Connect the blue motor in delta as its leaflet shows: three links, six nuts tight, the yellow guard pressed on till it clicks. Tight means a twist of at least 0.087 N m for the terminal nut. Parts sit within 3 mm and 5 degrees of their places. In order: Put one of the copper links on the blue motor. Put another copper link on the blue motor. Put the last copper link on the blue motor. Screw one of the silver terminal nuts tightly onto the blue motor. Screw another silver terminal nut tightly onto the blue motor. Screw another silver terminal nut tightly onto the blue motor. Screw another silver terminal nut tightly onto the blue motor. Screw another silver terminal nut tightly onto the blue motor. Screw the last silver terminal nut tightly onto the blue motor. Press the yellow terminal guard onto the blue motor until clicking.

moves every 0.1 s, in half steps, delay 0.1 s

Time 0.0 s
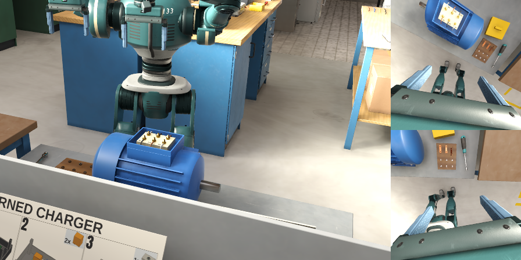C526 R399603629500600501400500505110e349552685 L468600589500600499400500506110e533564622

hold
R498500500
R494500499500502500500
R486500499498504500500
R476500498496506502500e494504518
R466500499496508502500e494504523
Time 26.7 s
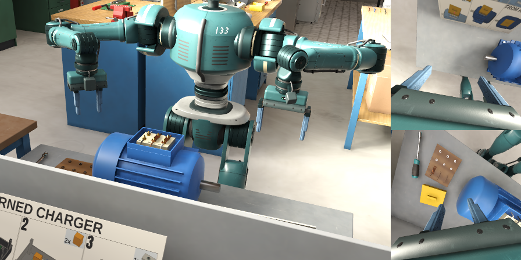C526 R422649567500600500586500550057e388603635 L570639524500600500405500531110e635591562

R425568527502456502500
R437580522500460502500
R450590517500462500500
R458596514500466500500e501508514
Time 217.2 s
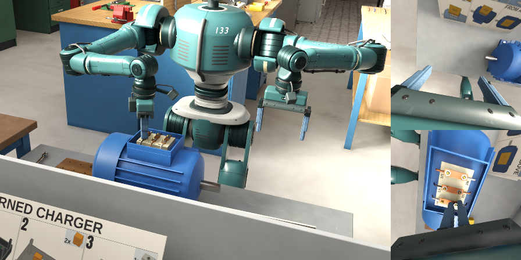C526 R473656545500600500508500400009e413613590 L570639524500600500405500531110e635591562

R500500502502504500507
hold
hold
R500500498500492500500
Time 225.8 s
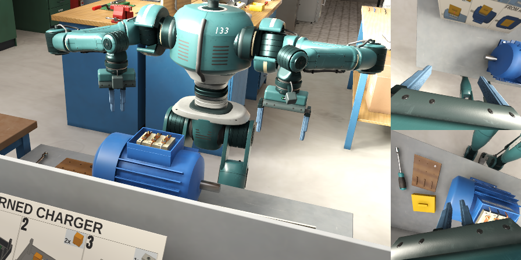C526 R447646574500600500591500542019e391605624 L570639524500600500405500531110e635591562

R455506546500400500503e487486573
R457512544500398500500e488492575
R460520542500398500500e492492576
R460532540500400500500
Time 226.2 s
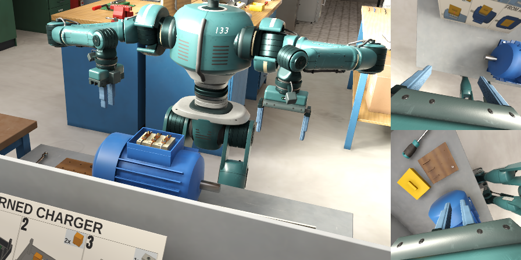C526 R438648582500600500546500589022e388604637 L570639524500600500405500531110e635591562

R460544538500400500500
R461562532500400502500
R463578526500404502500
R470592521500416500500
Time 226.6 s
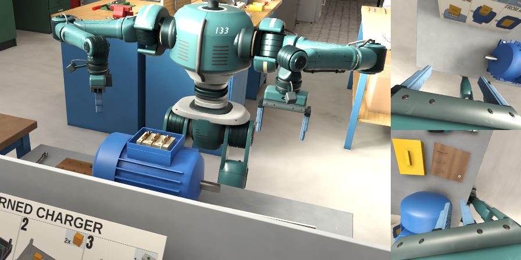C526 R430657590500600500473500596022e388603653 L570639524500600500405500531110e635591562

R475600513500428500500
R479602510500436500500
R481602508500438502500
R481602506500440502500
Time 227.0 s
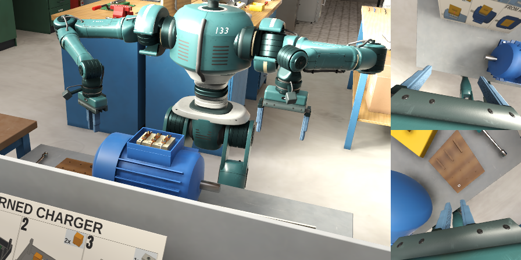C526 R424679593501600500426500567022e389605657 L570639524500600500405500531110e635591562

R483602504500444500500
R487592505500460500500
R494578503498478500500
R498554502498490500500
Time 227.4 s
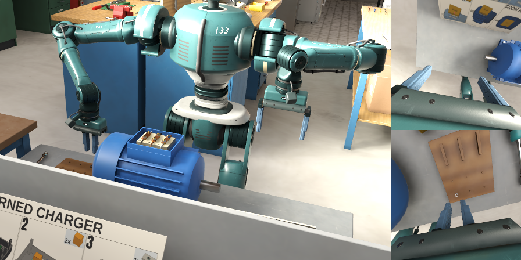C526 R420700595500600500406500534022e389611654 L570639524500600500405500531110e635591562

R500534502
R500516500
hold
hold
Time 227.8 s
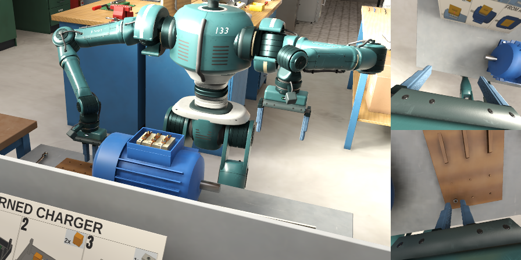C526 R420709595500600500404501529022e390614651 L570639524500600500405500531110e635591562

hold
R500506498
R500512498500502500500e499500490
R500516500
R500516498
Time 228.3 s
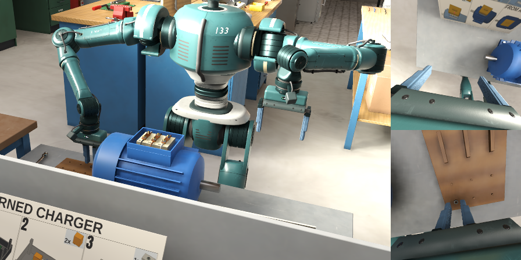C526 R420711595501600500405501530022e390615650 L570639524500600500405500531110e635591562

R500518500
R500514500
R500508500
hold
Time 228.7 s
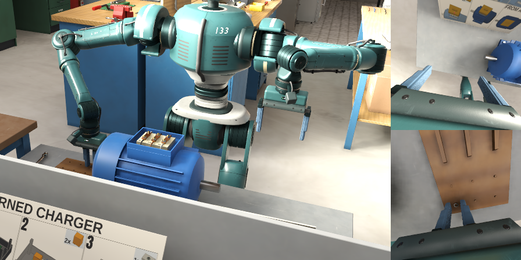C526 R420714595500600500405501530022e390616649 L570639524500600500405500531110e635591562

hold
R500500500500502500478
hold
hold
hold
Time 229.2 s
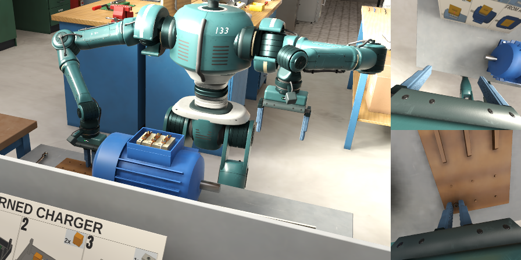C526 R420714595500600500405501531011e390616649 L570639524500600500405500531110e635591562

hold
hold
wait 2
R500486500
R500470500
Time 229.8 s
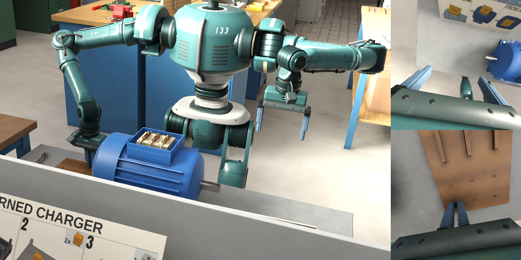C526 R420714595500600500405501531009e390616649 L570639524500600500405500531110e635591562

R500446500
R500426500500498500500
R500406498
R500398500502498500500
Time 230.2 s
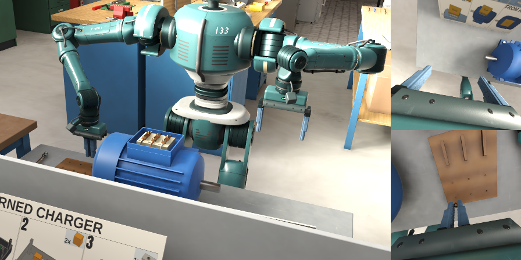C526 R420701595500600499405501530009e389611653 L570639524500600500405500531110e635591562

R500392500502496500500
R502390498
R502390498500498498500
R504390498500496498500
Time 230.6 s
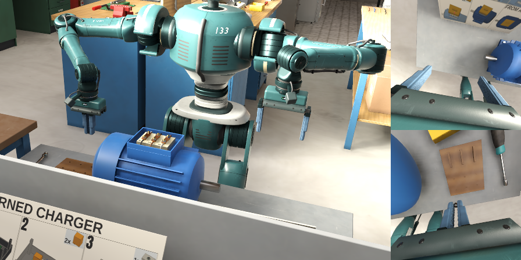C526 R420677594500600499404500528009e389604660 L570639524500600500405500531110e635591562

R511392491500494500500
R522398480502490500500
R542410466502486500500
R561426454502482500500e487508406
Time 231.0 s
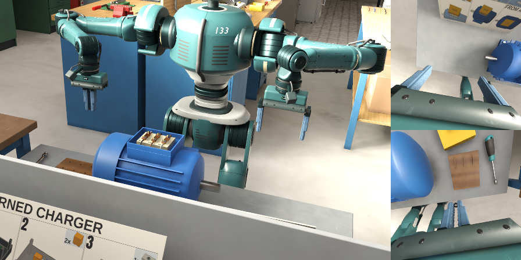C526 R424654592500600499403500523009e389601660 L570639524500600500405500531110e635591562

R576450441500478500500e494508381
R583472434500476498500
R587492432500476498500
R589500433500476500500
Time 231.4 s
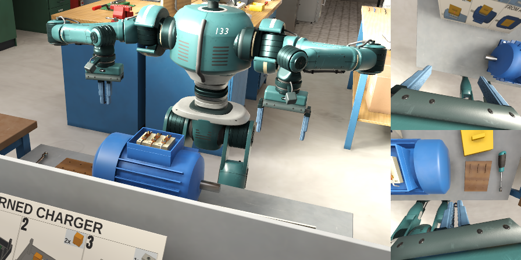C526 R440645579500600500400500506009e388603636 L570639524500600500405500531110e635591561

R589506433500476500500
R589508433500476500500
R589508433498476500500
R585508434498476498500
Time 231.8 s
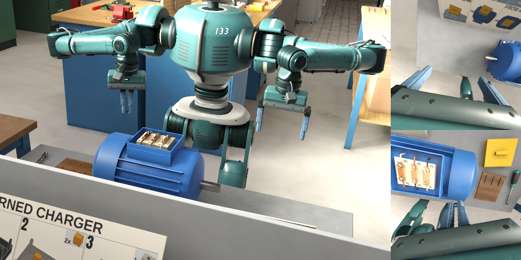C526 R460646565500600501401500488009e397606609 L570639524500600500405500531110e635591561

R576514441498480498500
R561520452498484500500
R535526473500490500500
R511528491
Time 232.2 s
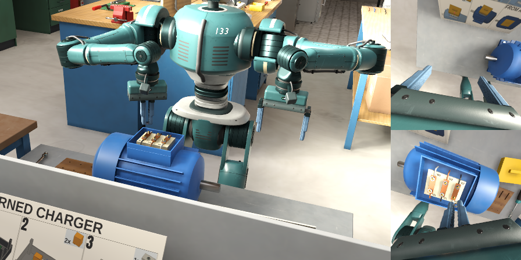C526 R475649553500600501403500474009e410608591 L570639524500600500405500531110e635591561

R500518500
hold
R500500500
hold
hold
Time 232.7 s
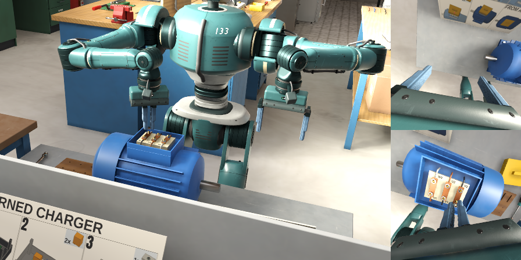C526 R475652553500600501404500474009e411609591 L570639524500600500405500531110e635591561

R498506500
R498512500
R500512500
R500510500
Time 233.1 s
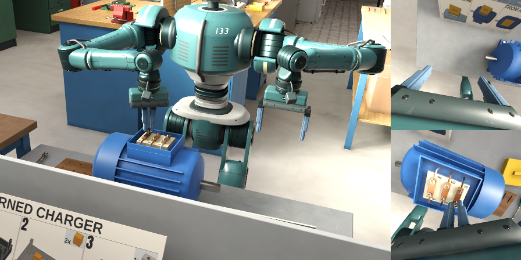C526 R475654553500600501403500474009e411610591 L570639524500600500405500531110e635591562

R500508500
R500506500498508500500
R498502500498550500500
R498502500500594500500
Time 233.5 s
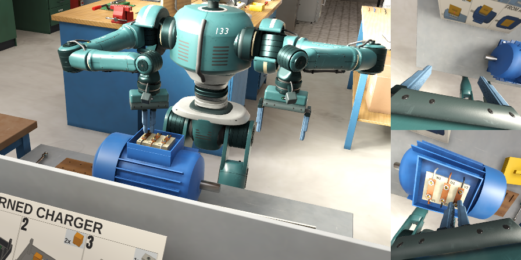C526 R475655553500600500402500481009e411611591 L570639524500600500405500531110e635591562

R498502500502614500500
R498502500500618500500
R498502500500620500500
R498502500500620500500
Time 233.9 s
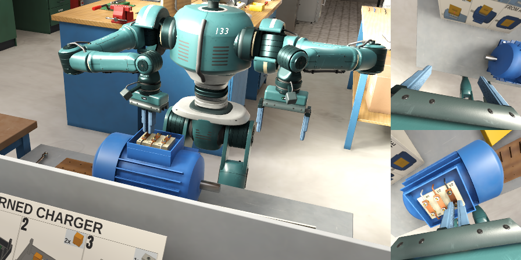C526 R475655553500600500420500560009e411613591 L570639524500600500405500531110e635591562

R498502500500620502500e500498500
R498502500500620500500e498484500
R498502500500620500500
R498502500500620500500e500500500
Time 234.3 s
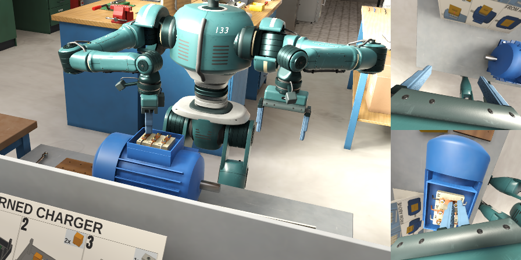C526 R475655553500600500498500600009e411612591 L570639524500600500405500531110e635590561

R498502500502618500500
R498502500502618500500
R498502500500620502500
R498502500500620502500e500500500
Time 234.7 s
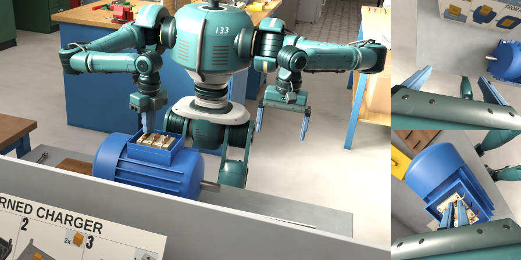C526 R475655553500600501583500556009e412613591 L570639524500600500405500531110e635591562

R498502500500620500500e496482500
R498502500500620500500
R500502500500620502500
R500502500500618502500
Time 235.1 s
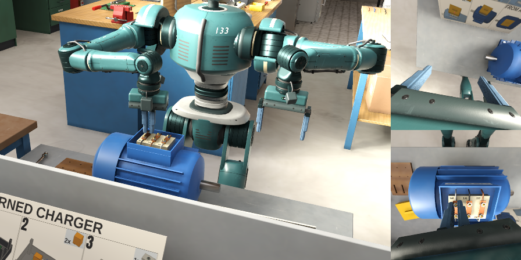C526 R475655553500600501598500481009e411611591 L570639524500600500405500531110e635591562

R500502500500618500500
R500502500500618500500
R500502500500620500500
R500502500500612500500
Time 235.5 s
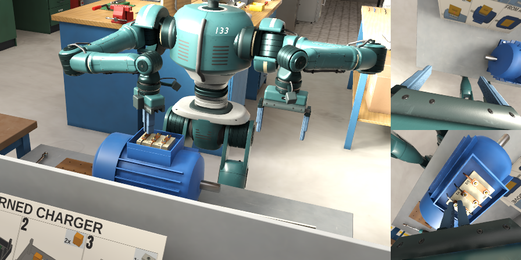C526 R475655553500600500537500407009e412614591 L570639524500600500405500531110e635591562

R500502500500570500500
R500502500500526500500
hold
hold
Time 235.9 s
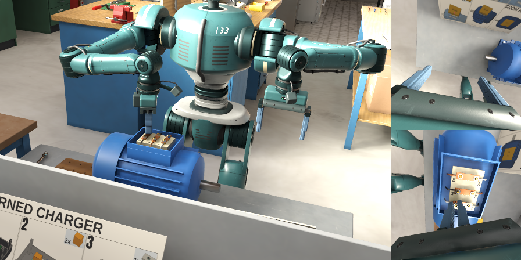C526 R475655553500600500506500400009e412615591 L570639524500600500405500531110e635591562

R500502500502498500510
R500502500502498500507
R500502500500498500500
hold
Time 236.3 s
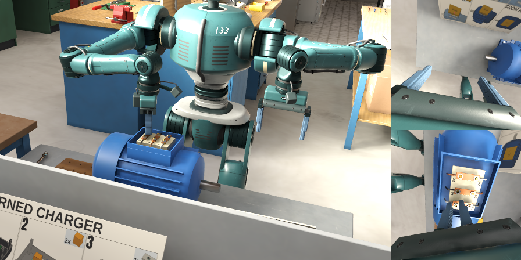C526 R475656553500600501506501400016e412615591 L570639524500600500405500531110e635591562

R500500500500492500500
R500500500500452500500
R500498500500408500500e496484500
R498498500500386500500
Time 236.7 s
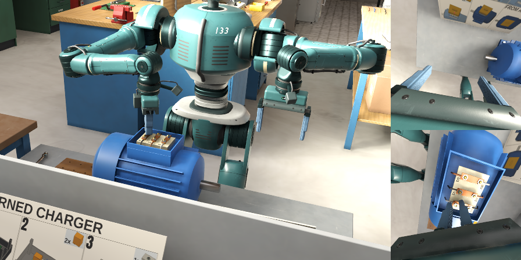C526 R475656553500600501540501409016e412614591 L570639524500600500405500531110e635591562

R498500500500384500500
R500500500500384498500
R500500500500384498500
R500500500500384500500
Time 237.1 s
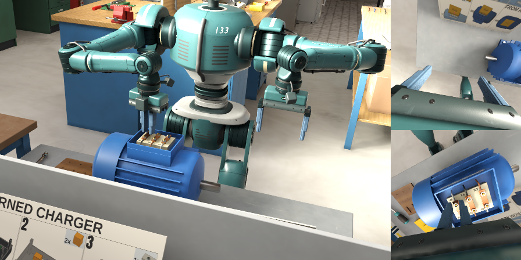C526 R475656553500600501592500462016e411612591 L570639524500600500405500531110e635591562

R500500500498384500500
R500500500500382500500
R500500500500382500500
R500500500500384500500
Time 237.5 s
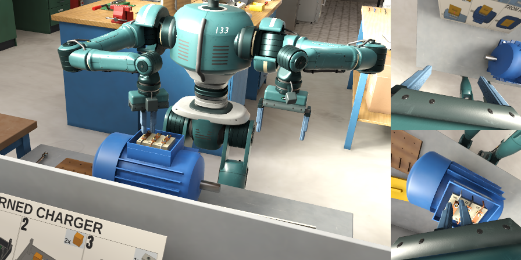C526 R475656553500600501583500556016e411610591 L570639524500600500405500531110e635591562

R500500500500384500500
R500500500500384500500
R500500498500384500500
R500500500500384500500
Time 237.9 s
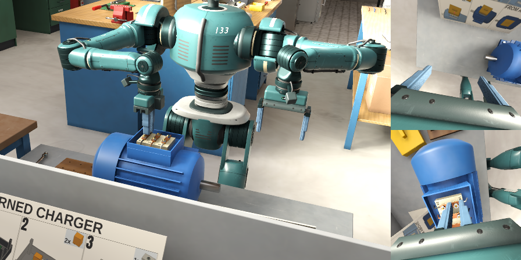C526 R475656553499600500521500598016e411609591 L570639524500600500405500531110e635591562

R500500500500384500500
R500500500500384500500
R500500500500384500500
R500500500500384500500
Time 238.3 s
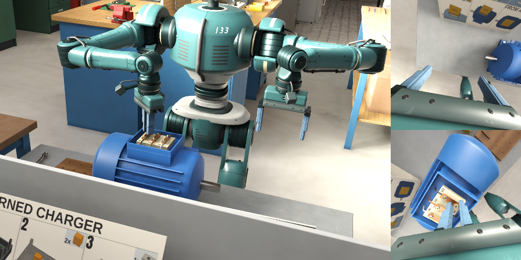C526 R475656553500600500439500579016e411608591 L570639524500600500405500531110e635591562

R500500500500382500500
R500500500500382500500
R500500500500384500500
R500500500500384500500
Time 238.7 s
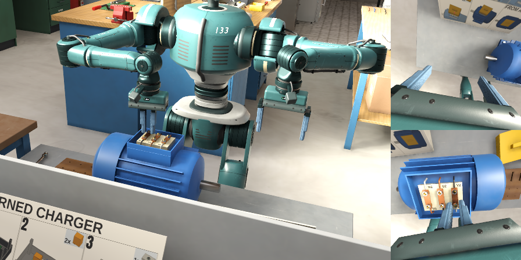C526 R475656553500600500400500504016e410607591 L570639524500600500405500531110e635591562

R500500500500392500500
R500500500500432500500
hold
hold
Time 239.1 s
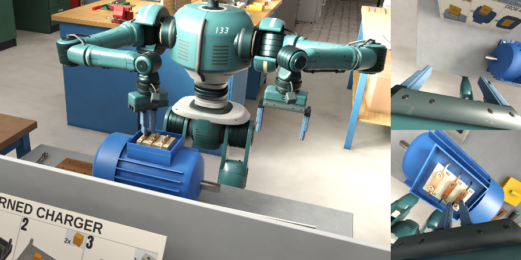C526 R475656553501600500417501444016e410606591 L570639524500600500405500531110e635591562

hold
R500500500500500500484
hold
hold
hold
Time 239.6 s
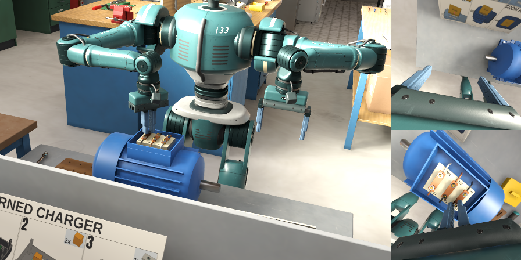C526 R475656553501600500417501444010e410606591 L570639524500600500405500531110e635591562

hold
hold
R500500498500526502500
R500500498500572502500
R500500498500604500500
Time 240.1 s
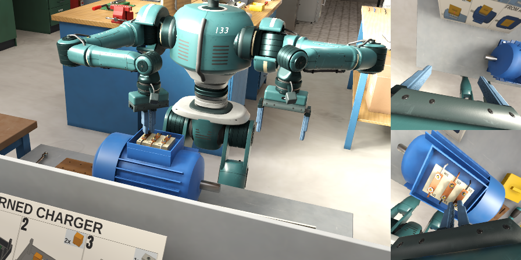C526 R475656553500600500406500466009e410606591 L570639524500600500405500531110e635591562

R500500498500616500500e502498498
R500500498500618500500
R500500498500618500500
R500500498498616500500
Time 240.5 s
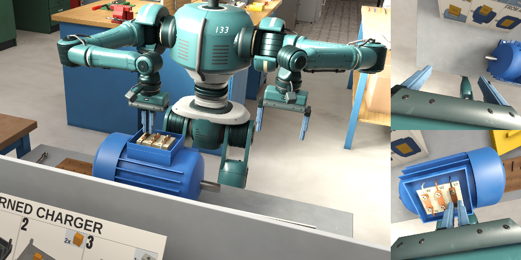C526 R475656553500600501413500550009e411607591 L570639524500600500405500531110e635590562

R500500498498616500500
R498500500500616500500
R498500500500618500500
R498500500500618500500
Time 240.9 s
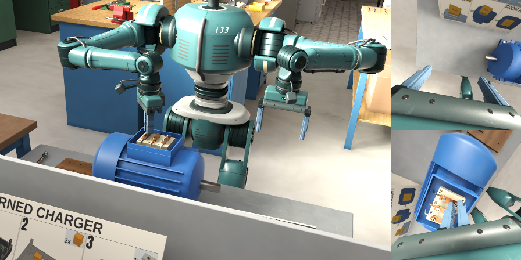C526 R475656553500600500472500596009e411608591 L570639524500600500405500531110e635590562

R498500500500616500500
R498500500500616502500
R498500500500616502500
R498500500500616500500e500500500
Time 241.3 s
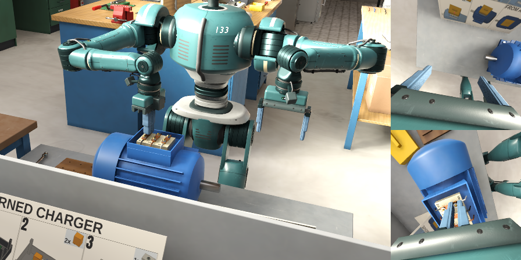C526 R475656553500600501556500583009e411610591 L570639524500600500405500531110e635590562

R500500500500616500500
R500500500500618500500
R500500500500616500500
R500500502500616500500
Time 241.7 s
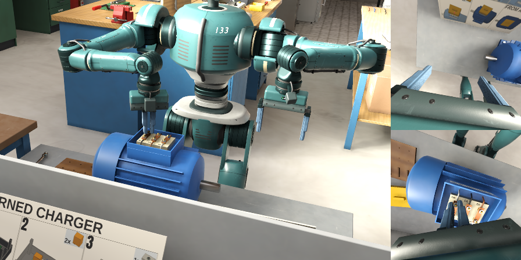C526 R475656553500600501599500511009e411611591 L570639524500600500405500531110e635591562

R500500502500616500500
R500500500502616500500
R500500500502616500500
R500500500500618500500
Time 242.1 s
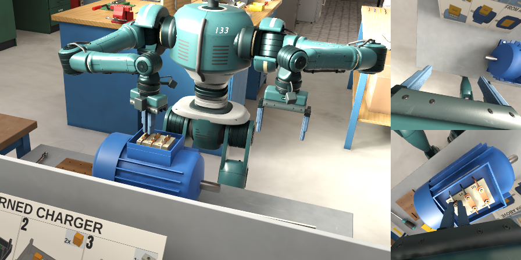C526 R475656553500600501572500431009e412613591 L570639524500600500405500531110e635591562

R500500500500616500500
R500500500500590500500
R500500500500544500500
R500500500500512500510
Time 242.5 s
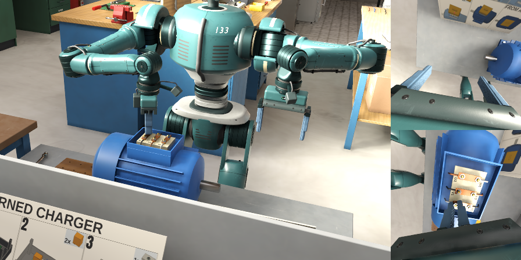C526 R475656553501600500508500400009e412615592 L570639524500600500405500531110e635591562

R500500500500502500507
hold
hold
R500500500500472500500
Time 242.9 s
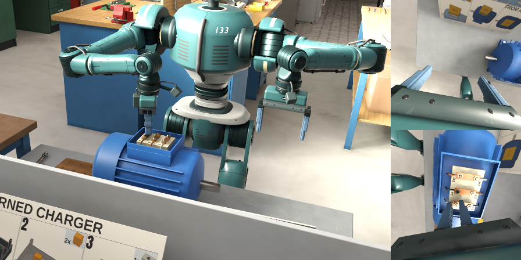C526 R475656553501600500506500400016e412615592 L570639524500600500405500531110e635591562

R500500500500426500500
R500500500500396500500
R500500500500386500500
R500500500500384500500
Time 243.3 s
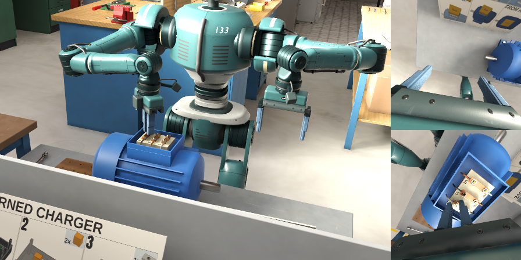C526 R475656553501600501559500419016e412614591 L570639524500600500405500531110e635591562

R500500500500384500500
R500500500500384500500
R500500500500382500500
R500500500500384500500
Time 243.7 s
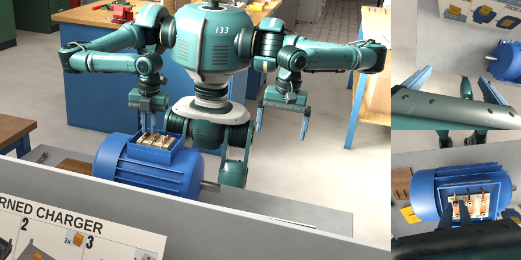C526 R475656553500600501600500494016e412612591 L570639524500600500405500531110e635591562

R500498500500384500500
R500498500500384500500
R500500500500384500500
R500502500500382500500
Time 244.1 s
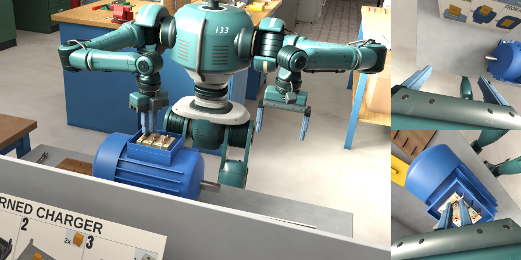C526 R475656553499600501569500572016e411610591 L570639524500600500405500531110e635591562

R500500500500384500500
R500500500500384500500
R500500500500384500500
R500500500500384500500
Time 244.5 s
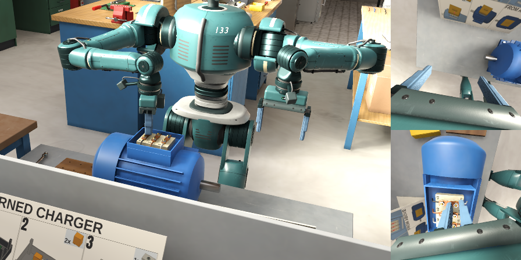C526 R475656553499600500478500598016e411608591 L570639524500600500405500531110e635591562

R500500500500384500500
R500500500502382500500
R500500500502382500500
R500500500500384500500
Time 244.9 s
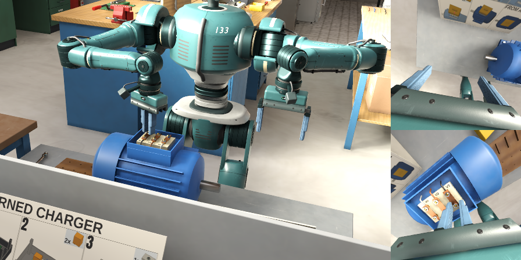C526 R475656553500600500417500555016e411607591 L570639524500600500405500531110e635591562

R500500500500384500500
R500500500500384500500
R500500500500384500500
R500500500500408500500
